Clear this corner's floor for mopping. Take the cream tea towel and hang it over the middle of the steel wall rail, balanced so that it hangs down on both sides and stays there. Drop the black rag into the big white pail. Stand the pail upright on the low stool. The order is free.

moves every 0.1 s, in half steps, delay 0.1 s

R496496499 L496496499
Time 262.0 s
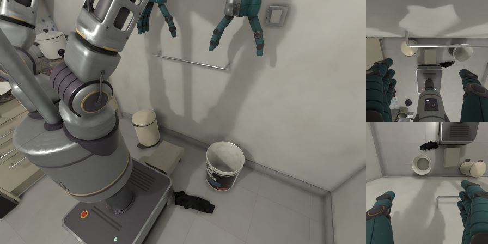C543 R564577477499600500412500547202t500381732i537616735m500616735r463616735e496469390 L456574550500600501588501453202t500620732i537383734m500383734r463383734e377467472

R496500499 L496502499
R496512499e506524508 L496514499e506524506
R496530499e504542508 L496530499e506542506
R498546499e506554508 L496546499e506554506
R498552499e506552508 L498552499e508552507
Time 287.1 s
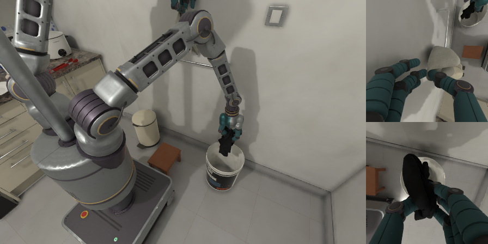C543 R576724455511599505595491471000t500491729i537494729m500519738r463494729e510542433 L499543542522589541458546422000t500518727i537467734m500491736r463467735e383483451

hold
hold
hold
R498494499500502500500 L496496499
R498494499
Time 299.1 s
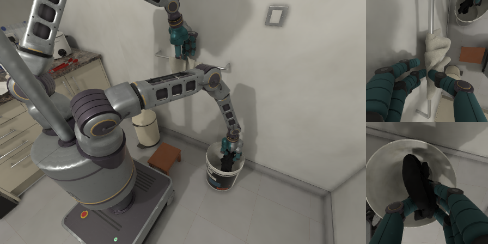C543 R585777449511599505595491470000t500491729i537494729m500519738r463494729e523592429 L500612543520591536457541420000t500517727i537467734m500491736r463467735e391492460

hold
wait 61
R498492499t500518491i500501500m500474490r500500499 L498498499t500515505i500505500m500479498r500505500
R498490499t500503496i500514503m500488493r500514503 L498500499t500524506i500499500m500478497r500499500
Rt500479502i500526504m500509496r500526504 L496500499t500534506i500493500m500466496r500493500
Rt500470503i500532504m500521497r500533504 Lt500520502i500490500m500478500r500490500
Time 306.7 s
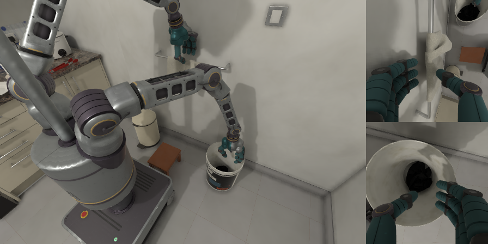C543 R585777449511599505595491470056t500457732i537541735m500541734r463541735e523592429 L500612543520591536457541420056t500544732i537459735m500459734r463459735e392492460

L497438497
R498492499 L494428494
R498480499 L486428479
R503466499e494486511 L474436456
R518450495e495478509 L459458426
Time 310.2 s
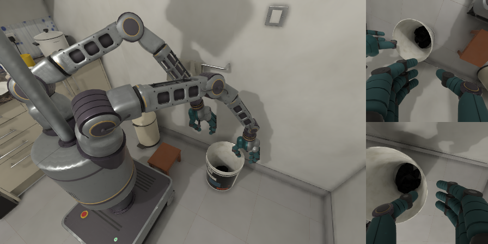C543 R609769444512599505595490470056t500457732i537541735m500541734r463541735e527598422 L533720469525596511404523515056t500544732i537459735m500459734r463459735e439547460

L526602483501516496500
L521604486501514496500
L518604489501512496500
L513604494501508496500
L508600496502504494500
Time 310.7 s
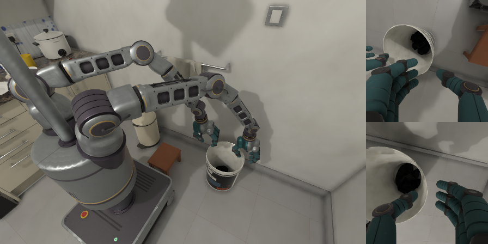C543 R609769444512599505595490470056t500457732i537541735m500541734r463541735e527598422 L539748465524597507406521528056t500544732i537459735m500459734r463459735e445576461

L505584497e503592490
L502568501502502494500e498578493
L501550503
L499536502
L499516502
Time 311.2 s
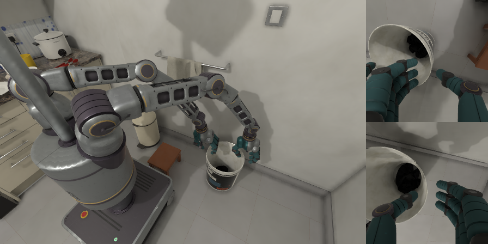C543 R609769444511599505595491470056t500457732i537541735m500541734r463541735e527598422 L541768464524597507407521530056t500544732i537459735m500459734r463459735e446598460

hold
hold
hold
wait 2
L500494500
hold
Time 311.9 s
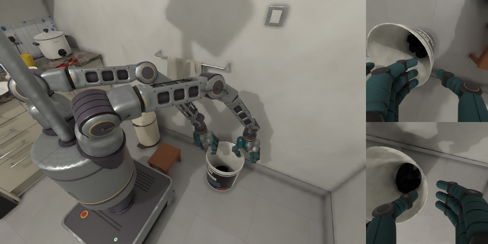C543 R609769444511599505595491470056t500457732i537541735m500541734r463541735e527598422 L541770465526596508407522530056t500544732i537459735m500459734r463459735e446600459

hold
hold
R498512499 L497514501
R499532497 L497532501
R499554497 L496554501
R500560500 L497562503
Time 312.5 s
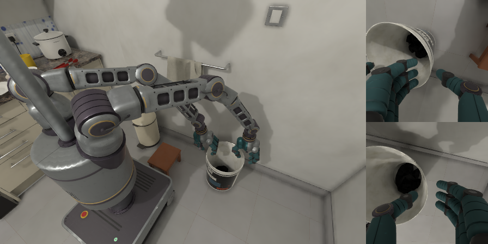C543 R609773444511599505595491470056t500457732i537541735m500541734r463541735e527603422 L541773465525596507407522530056t500544732i537459735m500459734r463459735e445604459

R497560501 L497564503
R498556499 L498558499
R498544499 L498546499
R498530499 L498534499
R498512499 L500516500
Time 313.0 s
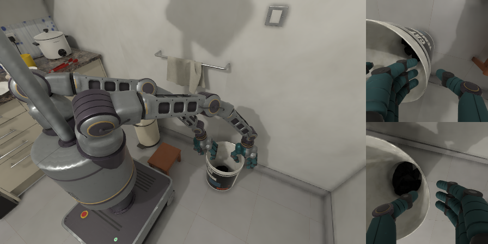C543 R609789444510599504595492470056t500457732i537541735m500541734r463541735e524623417 L540789465524597507407521530056t500544732i537459735m500459734r463459735e442623455

hold
hold
R498494499
hold
hold
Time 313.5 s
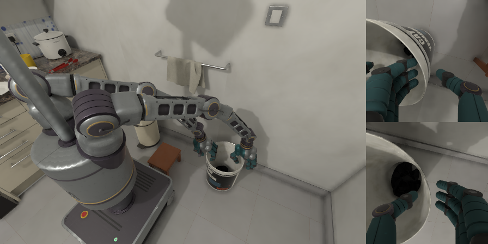C543 R609791444511599505595491470056t500457732i537541735m500541734r463541735e524625416 L541791465526596508407522530056t500544732i537459735m500459734r463459735e441626454

hold
R498492499
hold
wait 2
R499496497t500504499i500497500m500498500r500497500 L496496499t500497500i500503500m500502500r500503500
R499498497t500506499i500495500m500496500r500495500 L498498499t500495500i500505500m500505500r500505500
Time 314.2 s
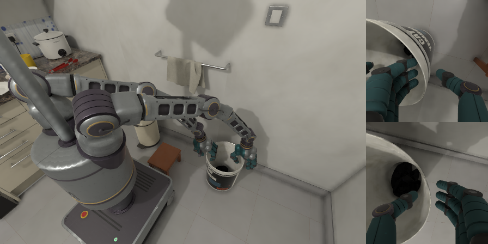C543 R609791444511599505595491470056t500457732i537541735m500541734r463541735e524624416 L541791465526596508407522530056t500544732i537459735m500459734r463459735e441626454

Rt500506500i500495500m500496500r500495500 L498498499t500495500i500505500r500505500
Rt500505500i500495500m500496500r500495500 Lt500495500i500505500m500504500r500505500
Rt500504500i500495500m500496500r500495500 Lt500495500i500505500m500504500r500505500
R496494499t500505500i500495500m500496500r500495500 Lt500495500i500505500m500504500r500505500
Rt500505500i500495500m500496500r500495500 Lt500495500i500505500m500504500r500505500
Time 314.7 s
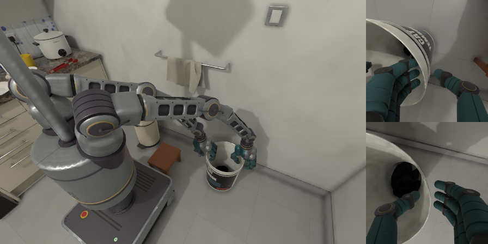C543 R609791444511599505595491470043t500464732i537534734m500535734r463534735e524625416 L541792465526596508407522530044t500537732i537466734m500465734r463466735e441627454

Rt500505500i500495500m500496500r500495500 Lt500495500i500505500m500504500r500505500
Rt500505500i500495500m500496500r500495500 Lt500495500i500505500m500504500r500505500
Rt500505500i500495500m500496500r500495500 Lt500495500i500505500m500504500r500505500
Rt500504500i500495500m500496500r500495500 Lt500495500i500505500m500504500r500505500
Rt500505500i500495500m500496500r500495500 Lt500495500i500505500m500504500r500505500
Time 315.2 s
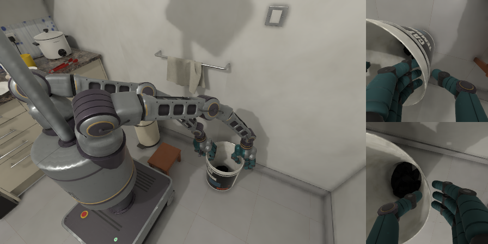C543 R609791444511599505595491470030t500471732i537526734m500529734r463526735e524625416 L541792465526596508407522530030t500530732i537474734m500471734r463474735e441627454

Rt500504500i500495500m500496500r500495500 Lt500495500i500505500m500504500r500505500
Rt500504500i500495500m500496500r500495500 Lt500495500i500505500m500504500r500505500
Rt500504500i500495500m500496500r500495500 Lt500495500i500505500m500504500r500505500
Rt500504500i500495500m500496500r500495500 Lt500495500i500505500m500504500r500505500
Rt500504500i500495500m500496500r500495500 Lt500495500i500505500m500504500r500501500
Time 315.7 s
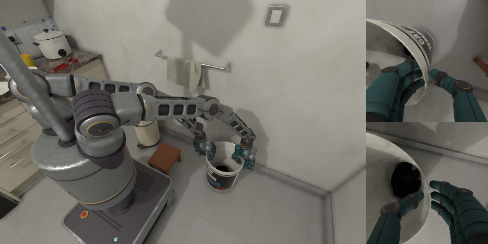C543 R609791444511599505595491470018t500477732i537519735m500523734r463519735e524625416 L541792465526596508407522530017t500522732i537481735m500477734r463481735e441627454

Rt500504500i500495500m500496500r500495500 Lt500495500i500500499m500504500
Rt500504500i500495500m500496500r500495500 Lt500495500i500499499m500504500
Rt500504500i500495500m500496500r500495500 Lt500495500m500504500
Rt500504500i500496500m500496500r500496500 Lt500501500m500504500
Rt500504500m500496500 Lm500504500
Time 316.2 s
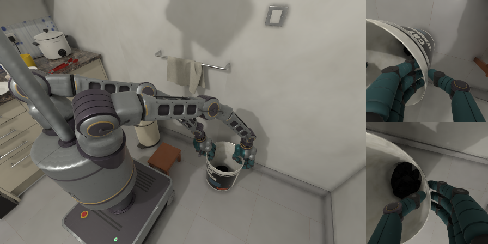C543 R609791444511599505595491470006t500483732i537512735m500517734r463511735e524625416 L541792465526596508407522530005t500516732i537481734m500483734r463481735e441627454

Rt500504500m500496500 Lm500504500
Rt500499500m500496500 Lm500504500
Rt500508496i500495498m500496498r500495498 Lm500505500
R498492499t500518491i500490496m500491496r500490496 L496494499t500495498i500502499m500502499r500504498
R498482499t500526487i500486494m500487494r500486494 L496484499t500485494i500507498m500506497r500509497
R498468499r500488494 L498470499t500476488i500512495m500511494r500514494
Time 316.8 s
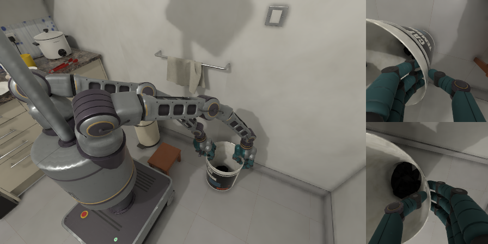C543 R609791444511599505595491470000t500487731i537508734m500513734r463507734e524625416 L541792465526596508407522530001t500517732i537481734m500488735r463482735e441626454

R500452500 L500454500t500475488i500513495m500513494r500514495
R500444500 L498446499i500513495m500514494r500515494
R500438500i500487494 L498440499
R499430497r500488495 L498430499
R500422500 L498422499m500513494
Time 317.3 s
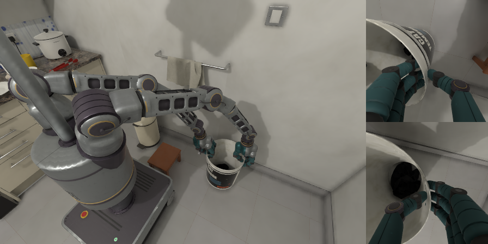C543 R609782444512599506595490470000t500488731i537507734m500513734r463506733e526612419 L541783465527596508408523530000t500514731i537483733m500489734r463483734e444614456

R498420499 L498422499
R501428498 L499430497e497454522
R501438498 L499440497e494462519
R500452500 L498452499
R500460500 L499462497
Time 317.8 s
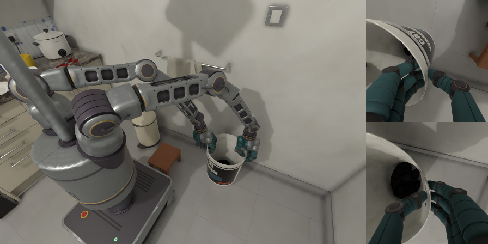C543 R609765444512599506595490470000t500488731i537507734m500513734r463506734e528593422 L541766465527596508407523530000t500514731i537483733m500489734r463483734e446595459

R498476499 L498476499
hold
R498492499
hold
hold
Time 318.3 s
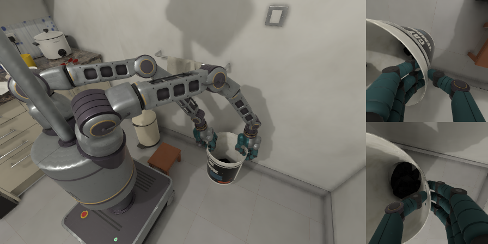C543 R609761444511599505595491470000t500488731i537507734m500513734r463506734e528589422 L541762465526596508407522530000t500514731i537483734m500489734r463483734e446592460

hold
R493478502 L491478501
R484462503 L484462503
R479444506 L477444505
R473436504 L472438504
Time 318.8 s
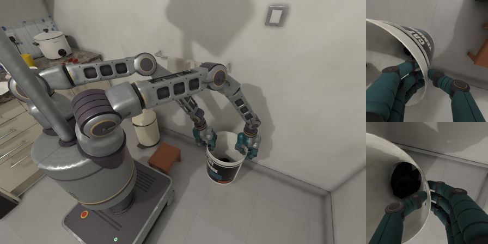C543 R608758444512599505595491470000t500488731i537507734m500513734r463506734e527585423 L539759466526596508407523530000t500514731i537483734m500489734r463483734e446587460

R468428507 L467430506
R462422509 L460424506
R448420513 L446420512499500502500
R434422515 L434424515
R420434521 L420436521
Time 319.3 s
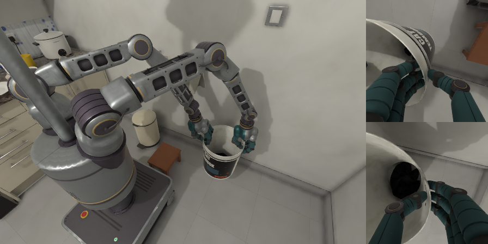C543 R599741447513599506595490470000t500488731i537507734m500513734r463506734e523564426 L530742468527596508408524530000t500514731i537483734m500489734r463483734e444565461

R410450524m500487494 L409452521
R400470525 L400470525
R397482526 L396486523
R395490527 L393494525
R395496527 L392498524
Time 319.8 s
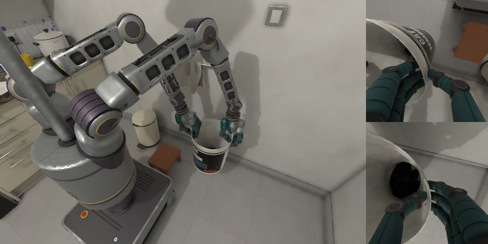C543 R576731452513599506595489470000t500488731i537507734m500513734r463506734e513546431 L508731474528596507408525530000t500514731i537483734m500489734r463483734e440545456

R393496527 L393498525
R393494527 L393500525e509498471
R395494527 L393498525e507500479
R395496527 L392498524
R395496527 L393498525
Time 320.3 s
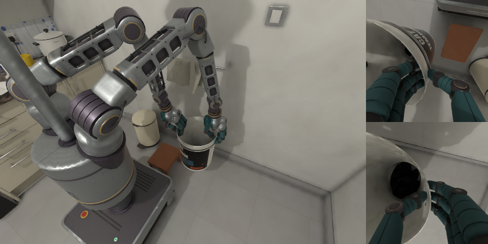C543 R549731460513599506595490470000t500488731i537507734m500513734r463506734e503539439 L481731481528596507408524530000t500514731i537483734m500489734r463483734e443541445

R395494527 L393498525
R395494527 L395496525e500514515
R395494527 L395496527i500514494
R395496527 L395498525
R395496527 L395498525e484512551
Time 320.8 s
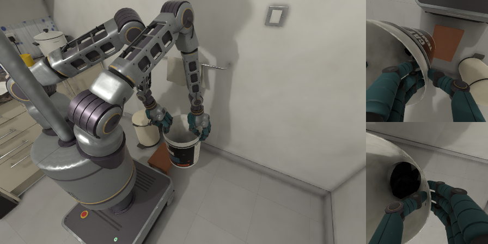C543 R522731467512599505595490470000t500488731i537507734m500513734r463506734e491535447 L453731488527596507408524530000t500514731i537483734m500489734r463483734e444543446

R395494527 L395496525e472508569
R395494525 L397494526
R397494526 L400496525
R402496523 L404496524e457508581
R411496522 L414498521e456506578
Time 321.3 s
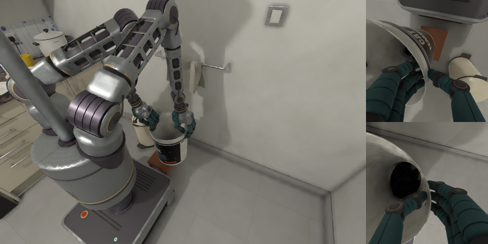C543 R495731473512599505595490470000t500488731i537507734m500513734r463506734e476534456 L427731495527596507408523530000t500514731i537484734m500489734r463483734e438546460

R422498519 L425500518e466512561
R443510515 L444512511
R461524511 L462524509
R480534504501500504500 L482534505
R494532500 L494534500
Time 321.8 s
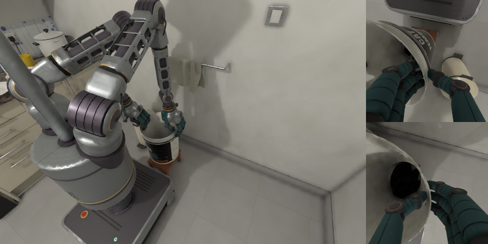C543 R478734478512599505595490470000t500488731i537507734m500513734r463506734e463537463 L409735500527596507408523530000t500514731i537484734m500489734r463483734e431551475

R499526497e533536502 L501528498
R498522499502500501500e527532502 L501522498
R498516499e520528502 L501516498
R498514499e514524502 L501514498
R500510500e512522502 L501512498
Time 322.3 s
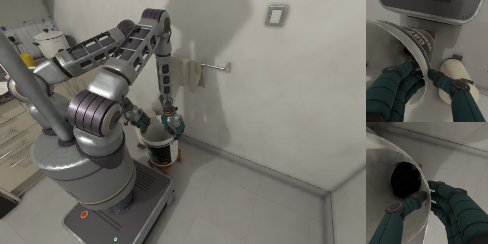C543 R477743478511599504595491470000t500488731i537507734m500513734r463506734e468545465 L408743500526596507407523530000t500514731i537484733m500489734r463483734e433560477

R498510499e510522503 L501512498
R499504497e506514502
R498498499e504510501 L499498497
Re502506501
hold
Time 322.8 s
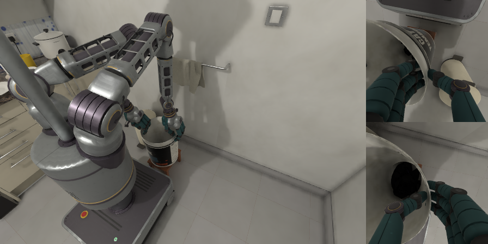C543 R477746478511599505595491470000t500488731i537507734m500513734r463506734e470548465 L408747500526596507407523530000t500514731i537484733m500489734r463483734e433563477

hold
hold
R499498497t500512494i500494497m500493497r500494497 L501500498t500488495i500507497m500506498r500507497
R499500497t500499500i500499500m500499500r500499500 Lt500499500i500501500m500501500r500501500
Ri500501500m500501500r500501500 L501500498t500501500i500499500m500499500r500499500
Rt500499500i500502500m500502500r500502500 Lt500501500i500499500m500498500r500498500
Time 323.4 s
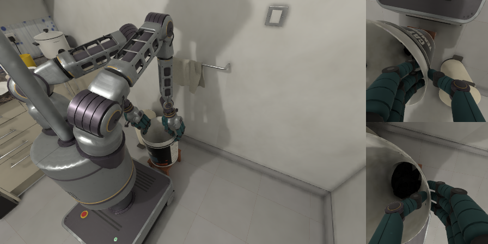C543 R477746478511599505595491470000t500487731i537508734m500513734r463507734e471548465 L408747500526596507407523530000t500515731i537483734m500488734r463483734e433563477

Rt500498500i500502500m500502500r500502500 Lt500502500i500498500r500498500
Rt500497500i500502500m500502500r500502500 Lt500502500i500497500m500497500r500497500
Rt500490500i500511500m500509500r500513500 Lt500511500i500491500m500489500r500492500
R498496499501500498500t500485500i500516500m500514500r500518500 Lt500519500i500486500m500483500r500487500
Rt500482500i500520500m500518500r500521500 Lt500522500i500482500m500480500r500483500
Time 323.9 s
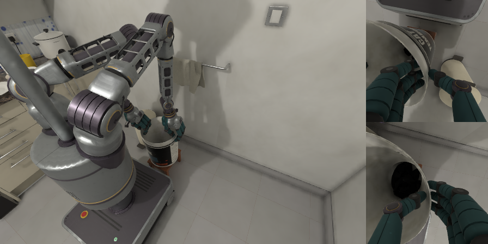C543 R477747478511599505595491470008t500482731i537513734m500518734r463512734e471549465 L409747500526596507407523530008t500520731i537478734m500483734r463478734e433564477

R498494499t500481500i500519500m500518500r500519500 L498494499t500518500i500483500m500482500r500484500
R501478498t500485500i500516500m500514500r500515500 L498478499i500490500r500490500
R501460498499500502500t500490500m500507500 L498458499499500502500i500497500r500496500e497460491
R500440500m500502500 L498440499498500506500
R500428500497500503500 L501430498498500508500
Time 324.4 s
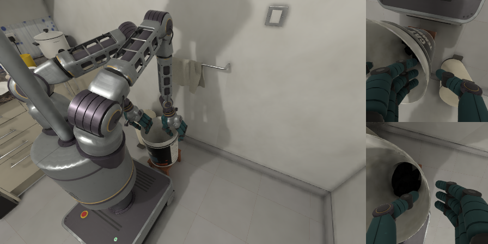C543 R477743478511599505595491470055t500458731i537539734m500541734r463539734e470545464 L408743500526596507407522530055t500543731i537458734m500460734r463459734e433560476

R503414497497500503500 L497416501498500508500
R511408497497500503500 L491408503497500510500e461390485
R533420488496500505500t500500501 L467416511496500513500e451400497
R556438482496500507500 L446436517495500515500
R566458477494500506500 L439458520496500513500
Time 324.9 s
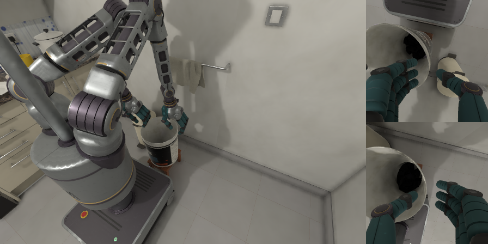C543 R480722478508600505595494471057t500456731i537541734m500541734r463540734e461525458 L406723501518598506406515530056t500544731i537459734m500459734r463459734e426534471

R559470481 L445470520496500511500
R543478484497500501500 L455478515495500509500e460476525
R531484489497502501500 L467484511e473484519
R519490493 L482490505499500504500e484494512
Le494500505
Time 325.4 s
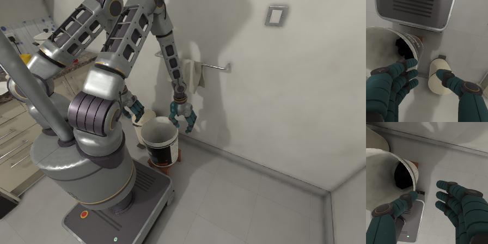C543 R493715473503600502596498471057t500456732i537541734m500541734r463540734e464520453 L393715505509600502405508530056t500544731i537459734m500459734r463459734e415524477

hold
hold
hold
hold
R498498499 L499500497
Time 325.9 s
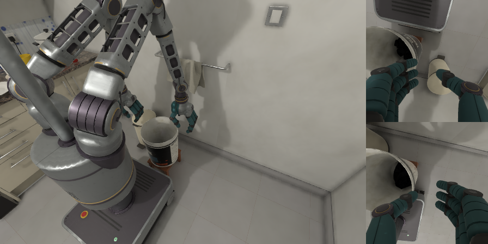C543 R494714473503600501595497470057t500456732i537541734m500541734r463540734e463521454 L392715505508600502405507530056t500544731i537459734m500459734r463459734e414524477

hold
R498498499
hold
hold
hold
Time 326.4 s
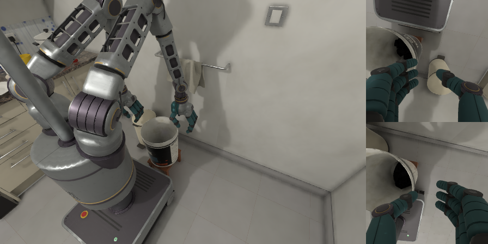C543 R494715473503600501595497470057t500456732i537541734m500541734r463540734e463521454 L392715505508600502405507530056t500544731i537459734m500459734r463459734e414524477

hold
hold
hold
hold
hold
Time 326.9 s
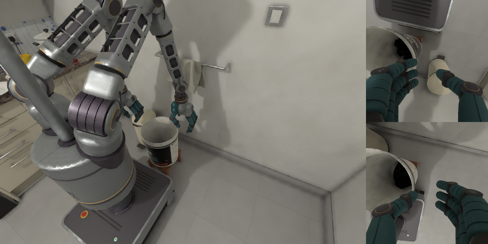C543 R494715473503600501595497470057t500456732i537541734m500541734r463540734e463521454 L392715505508600502405507530056t500544731i537459734m500459734r463459734e414524477

done
